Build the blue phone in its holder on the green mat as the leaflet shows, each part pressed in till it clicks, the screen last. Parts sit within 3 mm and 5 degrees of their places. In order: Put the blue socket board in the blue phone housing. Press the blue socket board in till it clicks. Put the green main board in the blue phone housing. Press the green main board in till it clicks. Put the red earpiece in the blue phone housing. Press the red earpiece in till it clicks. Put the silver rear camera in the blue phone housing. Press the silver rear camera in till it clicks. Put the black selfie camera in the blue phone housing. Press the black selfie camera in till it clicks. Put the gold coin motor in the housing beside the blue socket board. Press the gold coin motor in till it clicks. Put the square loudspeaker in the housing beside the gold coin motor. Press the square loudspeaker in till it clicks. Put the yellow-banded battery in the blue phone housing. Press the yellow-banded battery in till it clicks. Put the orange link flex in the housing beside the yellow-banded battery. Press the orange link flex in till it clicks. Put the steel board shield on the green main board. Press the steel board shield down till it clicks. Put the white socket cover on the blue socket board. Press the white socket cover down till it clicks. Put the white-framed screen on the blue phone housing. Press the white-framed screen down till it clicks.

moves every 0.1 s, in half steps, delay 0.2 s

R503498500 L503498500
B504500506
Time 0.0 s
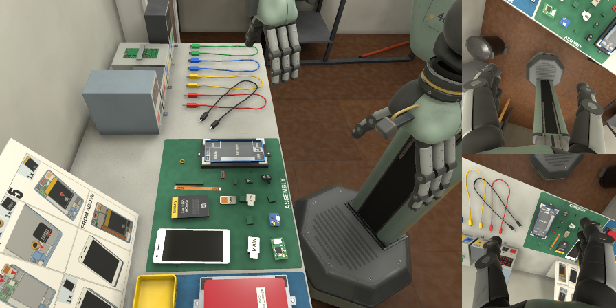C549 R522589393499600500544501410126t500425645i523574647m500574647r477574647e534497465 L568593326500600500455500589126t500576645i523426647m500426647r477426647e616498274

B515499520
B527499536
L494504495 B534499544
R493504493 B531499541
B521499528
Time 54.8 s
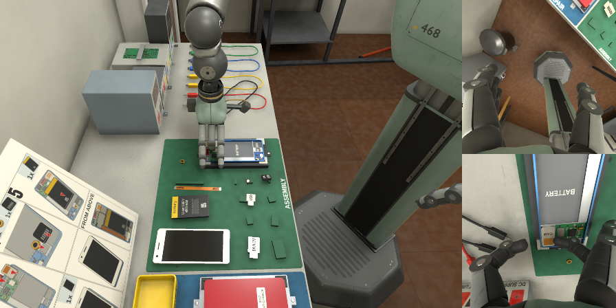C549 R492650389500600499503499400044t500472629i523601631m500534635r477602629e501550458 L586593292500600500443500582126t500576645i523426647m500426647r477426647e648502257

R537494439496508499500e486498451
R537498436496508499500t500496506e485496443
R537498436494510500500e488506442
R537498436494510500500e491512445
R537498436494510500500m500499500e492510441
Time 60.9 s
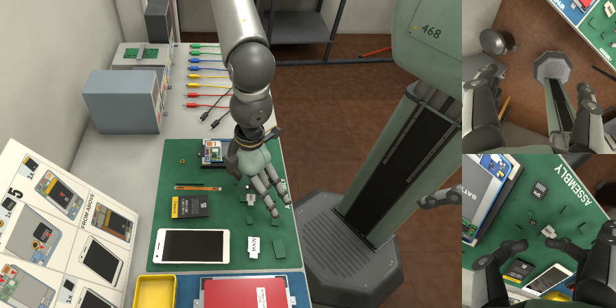C549 R514646349503600497576496435023t500476629i523600631m500516631r477602629e496546419 L586593292500600500443500582126t500576645i523426647m500426647r477426647e648502257

R505498510502444504500t500500499i500502498m500499500r500501500
R505500510502444504500t500503501m500503502
R506512511500446503500t500502502e501494493
R505524510500450503500i500503498e501500490
R503522508499462501500i500503498e503502491
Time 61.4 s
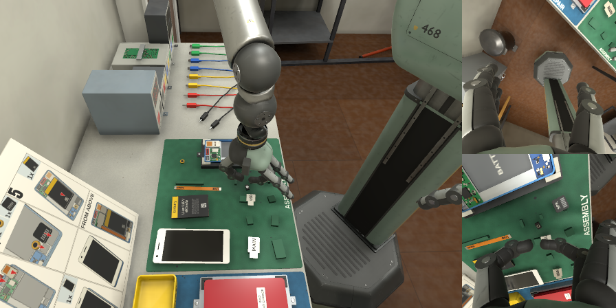C549 R515647352501600500598499483011t500482628i523599633m500511629r477602629e496544417 L586593292500600500443500582126t500576645i523426647m500426647r477426647e648502257

R503516506500474500500i500504496e499508499
Rt500501500i500502498e500504497
Ri500502498
R501498501i500504497
hold
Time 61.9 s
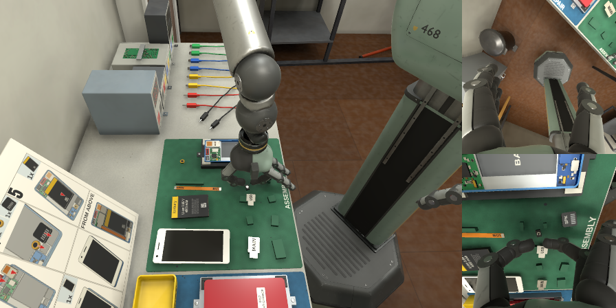C549 R515651353500600500600500508011t500484629i523600631m500513630r477603629e497544416 L586593292500600500443500582126t500576645i523426647m500426647r477426647e648502257

R500502503500498500500i500502498
R501514501500496500500
R501526501499494501500
R501524501
R501514501
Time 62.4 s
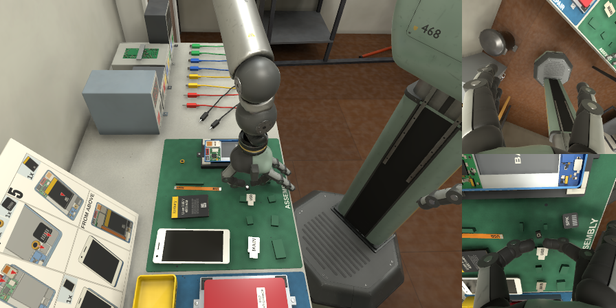C549 R516653353500600500599500510011t500484629i523603629m500513630r477603629e497545416 L586593292500600500443500582126t500576645i523426647m500426647r477426647e648502257

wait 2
R500498503
hold
Rt500502500m500499500
Rt500505500m500495500
hold
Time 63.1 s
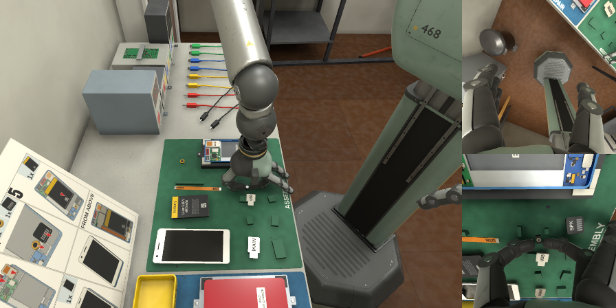C549 R515656353500600500599500512011t500484629i523603629m500513630r477603629e497547415 L586593292500600500443500582126t500576645i523426647m500426647r477426647e648502257

Rt500504500m500495500
Rt500504500m500495500
Rt500499500m500499500
Rt500500499i500497503m500498498r500497503
Ri500495504m500498498r500495504
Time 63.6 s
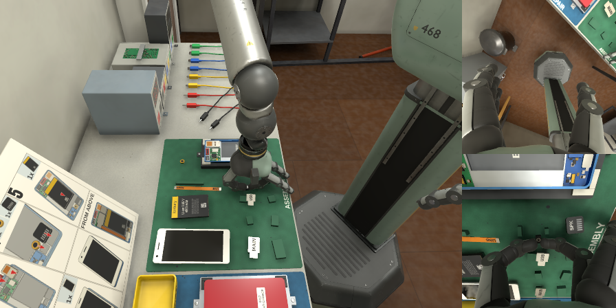C549 R515656353500600500599500511003t500489629i523603629m500509631r477603629e497547415 L586593292500600500443500582126t500576645i523426647m500426647r477426647e648502257

Rt500502499i500495504m500497499r500494505
Ri500497502r500496503
Ri500497502r500497502
R501498501
R501492501i500498502r500498502
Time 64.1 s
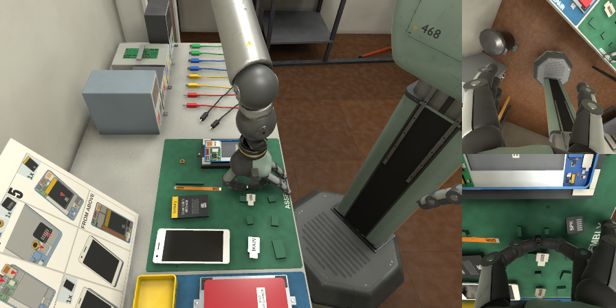C549 R515656353500600500599500511003t500488629i523598633m500509631r477597633e497547415 L586593292500600500443500582126t500576645i523426647m500426647r477426647e648502257

R501482501
R501474501
R499470504
R486464512
R473462524500502500500m500497498r500501499
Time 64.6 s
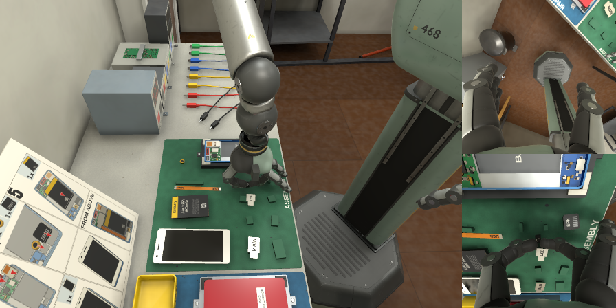C549 R516652353500600500599500511003t500488629i523596635m500509631r477596635e497545416 L586593292500600500443500582126t500576645i523426647m500426647r477426647e648502257

R446474543501506499500
R426490562501508499500
R416498569500508500500r500499500e498492575
R420504565500506500500e501494564
R438516549500504500500e501502540
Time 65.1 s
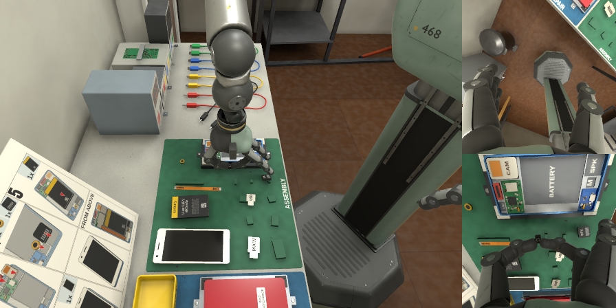C549 R502646364500600500600500507003t500488629i523595635m500509631r477596635e496541428 L586593292500600500443500582126t500576645i523426647m500426647r477426647e648502257

R460526531
R482520516501502501500
R496506504
hold
hold
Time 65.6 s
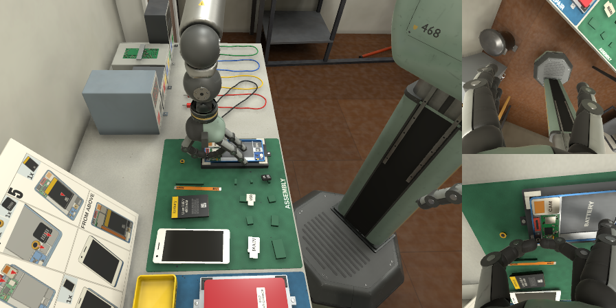C549 R489650373500600500600500504003t500488629i523595635m500509631r477595635e496542438 L586593292500600500443500582126t500576645i523426647m500426647r477426647e648502257

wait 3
R503498500
hold
R503498500
hold
hold
R501504501
R501508501
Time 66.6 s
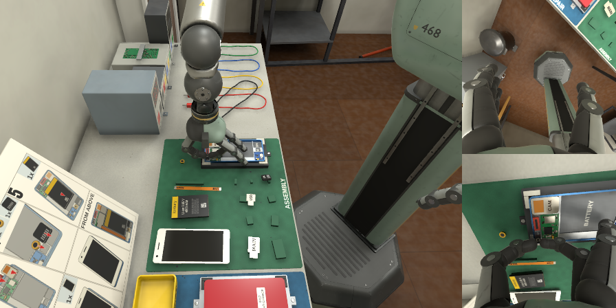C549 R490650373500600500600500504003t500488629i523595635m500509631r477595635e496542438 L586593292500600500443500582126t500576645i523426647m500426647r477426647e648502257

R501506501500502500500
R501504501
hold
hold
Rt500501500m500498499
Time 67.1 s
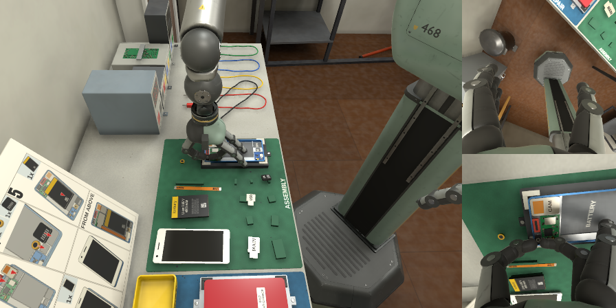C549 R489652373500600500600500503003t500488629i523595635m500509631r477595635e496543437 L586593292500600500443500582126t500576645i523426647m500426647r477426647e648502257

Rm500499500
Rt500499500m500501500
hold
Rt500498500m500502500
Rt500498500m500502500
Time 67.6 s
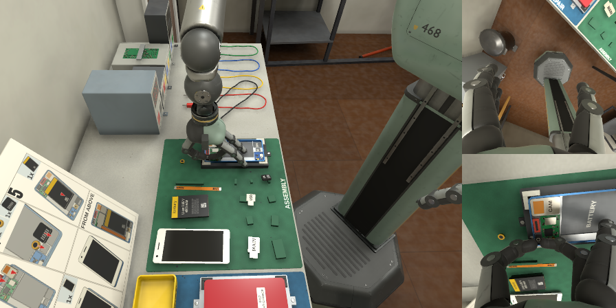C549 R489652373500600500600500503003t500488629i523595635m500509631r477595635e496543437 L586593292500600500443500582126t500576645i523426647m500426647r477426647e648502257

Rt500495501m500504500
Rt500494501
hold
Rt500495501
R501498501t500497501i500501499m500501500r500501499
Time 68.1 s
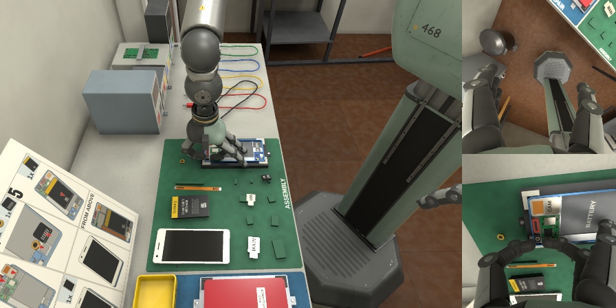C549 R490652373500600500600500503010t500485628i523595635m500513631r477595635e496543437 L586593292500600500443500582126t500576645i523426647m500426647r477426647e648502257

R501492501t500501500i500504497r500504497
R501486501i500505496r500505496
R501488501i500505495r500505497
Ri500503497r500504497
R503498500i500503497r500503498
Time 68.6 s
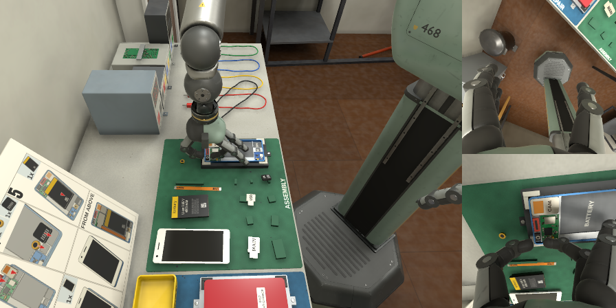C549 R489651373500600500600500503013t500483629i523600632m500514631r477598632e496542438 L586593292500600500443500582126t500576645i523426647m500426647r477426647e648502257

Ri500503498r500501499
R500500500r500503497
R487502502i500504496r500502498
R477504504499498501500r500502498
R483510503i500502498r500503497
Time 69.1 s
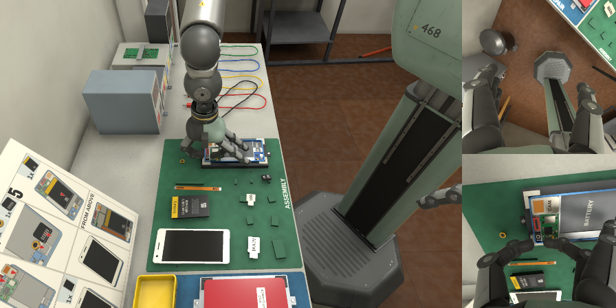C549 R489651373500600500600500503013t500483629i523600631m500514631r477601631e496542438 L586593292500600500443500582126t500576645i523426647m500426647r477426647e648502257

R494516503
R500516503500500500500
R500516503m500501501
Rm500501502
hold
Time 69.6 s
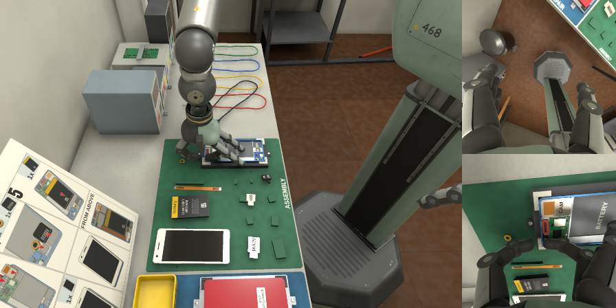C549 R486653373500600500600500504012t500483629i523603629m500514628r477601631e496543438 L586593292500600500443500582126t500576645i523426647m500426647r477426647e648502257

Rm500502505
hold
R499508501m500502506
R499494501m500503506
R493480502500500497500m500503507
R472468501501500482500
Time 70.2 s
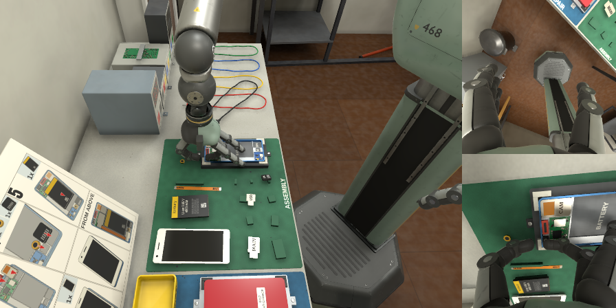C549 R486653373500600500600500504012t500483629i523603629m500514628r477601631e496544437 L586593292500600500443500582126t500576645i523426647m500426647r477426647e648502257

R450464500502500466500m500499500
R441490499500502473500m500498497
R445522498
R467524500500500500500
R490508502m500500499
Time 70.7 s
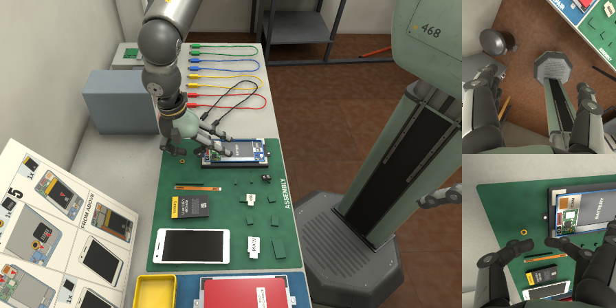C549 R477648373517598500598483504014t500483629i523603629m500515633r477601631e496543432 L586593292500600500443500582126t500576645i523426647m500426647r477426647e648502257

hold
hold
R503514500
R503528500
R501526501
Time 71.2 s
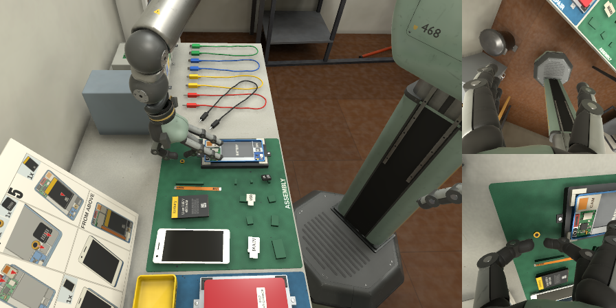C549 R472651373518598500598482504013t500483629i523603629m500514631r477601631e496545429 L586593292500600500443500582126t500576645i523426647m500426647r477426647e648502257

R501514501
hold
hold
Rt500500501
hold
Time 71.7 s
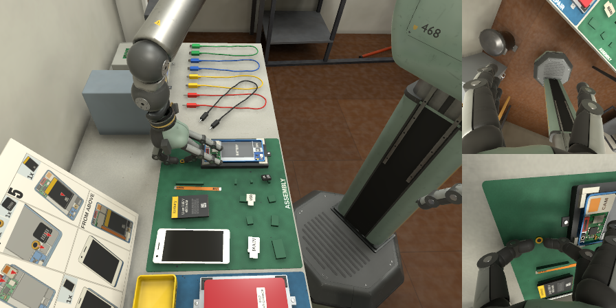C549 R472656373517598500598483504013t500484628i523603629m500515631r477601631e496548428 L586593292500600500443500582126t500576645i523426647m500426647r477426647e648502257

Rt500501501m500498500r500502498
Rt500504501m500495500
Rm500495500
Rt500504501m500495500
Rt500504500m500495499
Rt500500499i500498502m500497498r500502498
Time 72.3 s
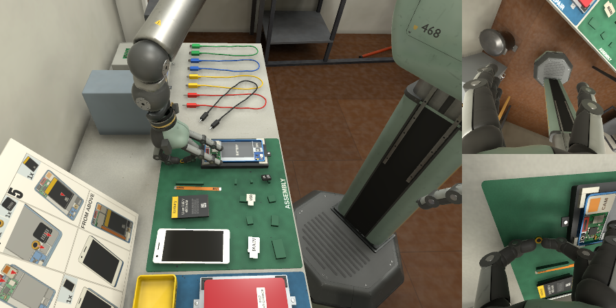C549 R472656373517598500598483504006t500487629i523603629m500511631r477600632e496548428 L586593292500600500443500582126t500576645i523426647m500426647r477426647e648502257

Rt500499499i500496504r500500499
Ri500495504r500499500
Ri500496504
hold
Ri500497502r500503498
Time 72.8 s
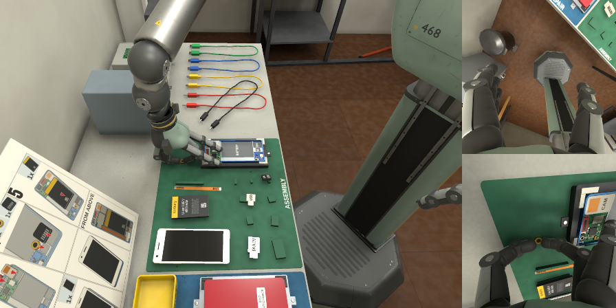C549 R473656373517598500598483504006t500487628i523599632m500511631r477596635e496548428 L586593292500600500443500582126t500576645i523426647m500426647r477426647e648502257

R501498501i500499501
R501490501
R501482501i500498501
R501474501t500501500i500501499
R504468501e501476499
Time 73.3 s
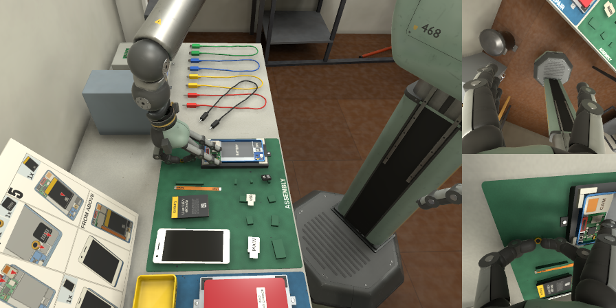C549 R473655373517598500598482504006t500486628i523597634m500510630r477597634e496547428 L586593292500600500443500582126t500576645i523426647m500426647r477426647e648502257

R516462504i500499500e502472507
R534460507e501480525
R563474512e501488540
R586490517
R598496518
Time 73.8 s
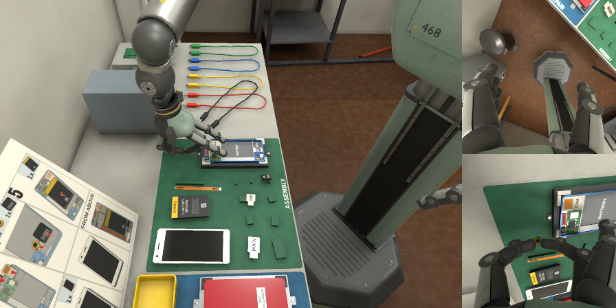C549 R477646374517599500598483504006t500486629i523595635m500510630r477597634e496541433 L586593292500600500443500582126t500576645i523426647m500426647r477426647e648502257

R603500519
R604500520
R601498518
R600504519e503506514
R593510518e502506504
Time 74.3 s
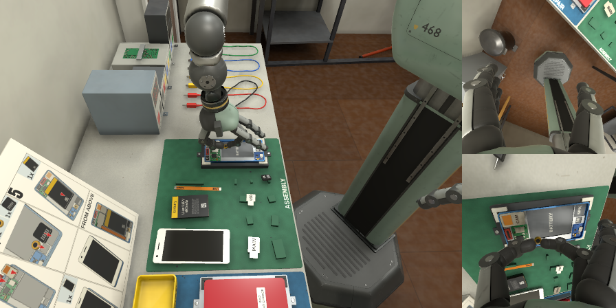C549 R504646379517598500598483504006t500486629i523594635m500510630r477597634e497542445 L586593292500600500443500582126t500576645i523426647m500426647r477426647e648502257

R570518513
R547524508
R523518505500500500500
hold
hold
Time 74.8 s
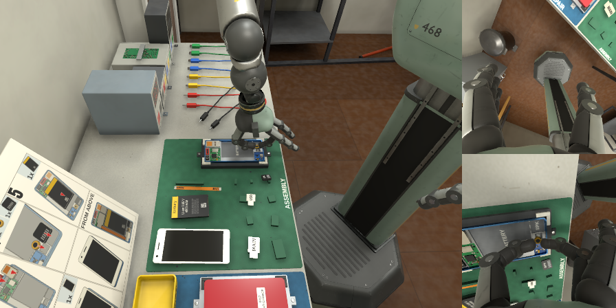C549 R523651382518598501598482503006t500486629i523594635m500510630r477597634e497545447 L586593292500600500443500582126t500576645i523426647m500426647r477426647e648502257

hold
R503502500
R503506500
R501508501
R501504501
hold
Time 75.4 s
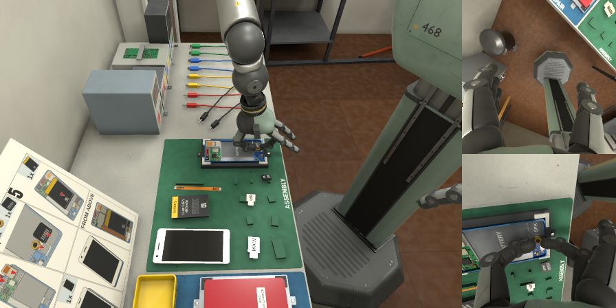C549 R523652382517598500598483503006t500486629i523594635m500510630r477597634e497546446 L586593292500600500443500582126t500576645i523426647m500426647r477426647e648502257

R501500501
hold
hold
Rm500499500r500501499
hold
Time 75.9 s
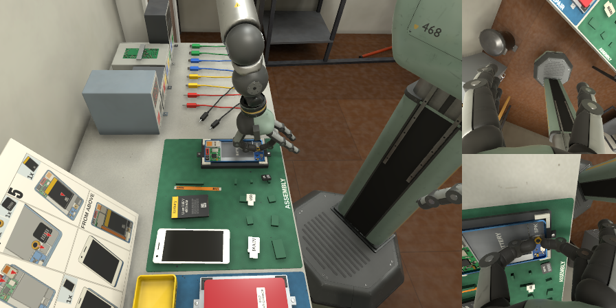C549 R523653382517598500598483504006t500486629i523594635m500510630r477597634e497546446 L586593292500600500443500582126t500576645i523426647m500426647r477426647e648502257

Rt500499500m500501500r500501500
Rr500501499
Rt500498500m500502500r500501499
Rt500498500
Rt500497500m500503500r500500501
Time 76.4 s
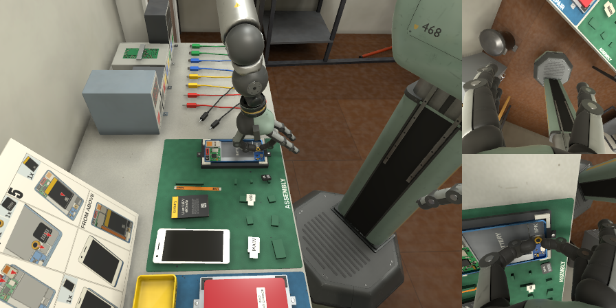C549 R523653382517598500598483504006t500486628i523594635m500510630r477597634e497546446 L586593292500600500443500582126t500576645i523426647m500426647r477426647e648502257

Rt500497500m500503500
R501498501t500497500r500500501
R501492501t500497501m500501500
R503486500t500499501i500501499m500501500r500502499
Rt500501501i500505497r500505496
Ri500505496r500505496
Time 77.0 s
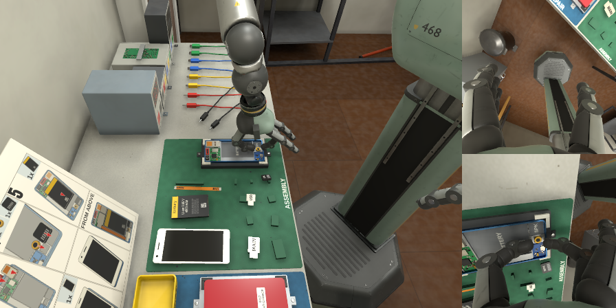C549 R523652382517598501598483503014t500482628i523594635m500514630r477596635e497546446 L586593292500600500443500582126t500576645i523426647m500426647r477426647e648502257

R501498501t500502500i500505496r500504496
Ri500503497
Ri500503497r500502498
hold
R507500501500500511500
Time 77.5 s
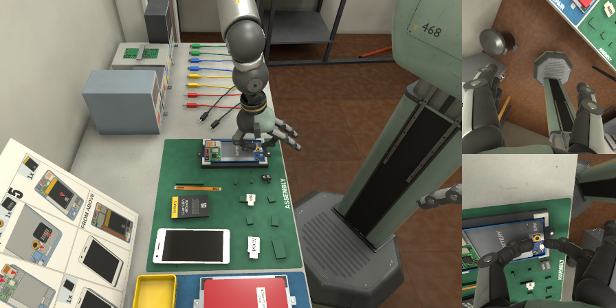C549 R524651382518598501598482504013t500484629i523601630m500514630r477601630e497546447 L586593292500600500443500582126t500576645i523426647m500426647r477426647e648502257

R520502502500500530500i500501500
R524504501498500531500i500500501
R516510501498500517500i500500501
R504516501
R500516503
